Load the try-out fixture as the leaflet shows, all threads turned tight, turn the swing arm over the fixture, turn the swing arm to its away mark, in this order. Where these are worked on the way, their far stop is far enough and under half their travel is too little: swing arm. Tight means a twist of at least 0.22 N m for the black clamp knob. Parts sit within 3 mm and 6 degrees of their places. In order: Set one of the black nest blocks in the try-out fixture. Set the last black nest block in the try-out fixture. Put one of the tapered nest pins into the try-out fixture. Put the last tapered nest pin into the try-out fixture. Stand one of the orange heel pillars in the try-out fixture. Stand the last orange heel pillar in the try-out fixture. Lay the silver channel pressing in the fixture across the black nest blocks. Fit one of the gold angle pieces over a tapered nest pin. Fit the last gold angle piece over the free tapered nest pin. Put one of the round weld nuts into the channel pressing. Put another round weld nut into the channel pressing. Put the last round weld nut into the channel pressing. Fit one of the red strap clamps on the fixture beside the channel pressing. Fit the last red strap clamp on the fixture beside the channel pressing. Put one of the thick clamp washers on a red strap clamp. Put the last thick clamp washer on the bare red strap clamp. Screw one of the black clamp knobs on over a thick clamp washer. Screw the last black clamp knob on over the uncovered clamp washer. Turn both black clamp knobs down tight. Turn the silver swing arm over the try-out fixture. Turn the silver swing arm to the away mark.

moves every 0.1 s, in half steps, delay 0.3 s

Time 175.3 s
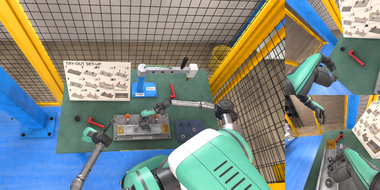C564 R529811342487575435402500520008t515531624i515563625m506545563r490543556l478542551e639755353 L456791319500600499588500452014t515467624i523439625m507439625r490459566l479461559e451728226

hold
Rm500500502r500500502
hold
hold
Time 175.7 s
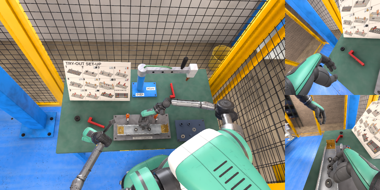C564 R529811342487575435402500520008t516530624i516563625m506544565r490542558l478541553e639755353 L456791319500600499588500452014t515467624i523439625m507439625r490459566l479461559e451728226

R498504496
R496506492499500502500
R496508492
R498508496499500502500
R501510498
R500512500
